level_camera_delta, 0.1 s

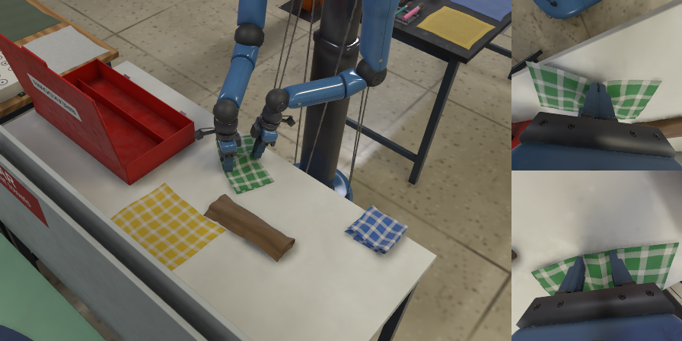R -64 1290 1270, 0 100 0, -26 0 97, 45. L 37 1274 1302, -26 96 -8, 27 0 -96, 4. Base. Camera 1305, 2 72 69, 100 -3 0

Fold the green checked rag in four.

R500502500500500500501 L500500500500500500496 B500500500
